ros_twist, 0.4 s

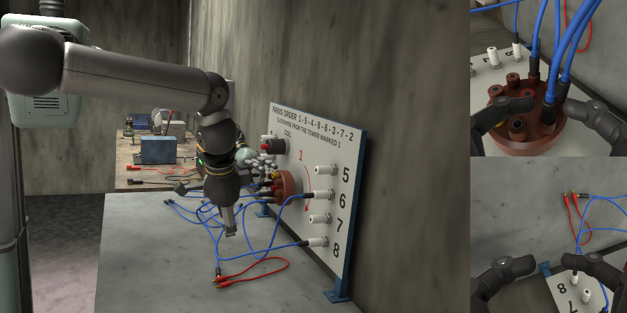R 443 -427 257, 21 34 -92, -1 94 35, 24, tips 0 -22 129, 23 100 131, 0 20 130, -23 100 131. L 666 -41 211, 28 -74 -61, 0 64 -77, 27, tips 0 23 129, 23 -96 135, 0 -21 130, -23 -94 136. Base. Camera 224 -1206 602, 28 93 -23, 96 -27 6

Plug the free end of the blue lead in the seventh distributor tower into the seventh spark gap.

right_twist: {linear: {x: 0.000, y: -0.001, z: 0.000}, angular: {x: 0.00, y: 0.00, z: 0.00}}
right_gripper: {position: 0.024}
right_thumb: {thumb_x: 0.000, thumb_y: 0.000, thumb_z: 0.000}
right_index: {index_x: 0.000, index_y: 0.000, index_z: 0.000}
right_middle: {middle_x: 0.000, middle_y: 0.000, middle_z: 0.000}
right_ring: {ring_x: 0.000, ring_y: 0.000, ring_z: 0.000}
left_twist: {linear: {x: -0.051, y: 0.071, z: 0.040}, angular: {x: 0.02, y: 0.00, z: 0.00}}
left_gripper: {position: 0.024}
left_thumb: {thumb_x: 0.000, thumb_y: 0.000, thumb_z: 0.000}
left_index: {index_x: 0.000, index_y: -0.007, index_z: -0.005}
left_middle: {middle_x: 0.000, middle_y: 0.002, middle_z: 0.000}
left_ring: {ring_x: 0.000, ring_y: -0.008, ring_z: -0.007}
cmd_vel: {linear: {x: -0.001, y: 0.000}, angular: {z: -0.001}}
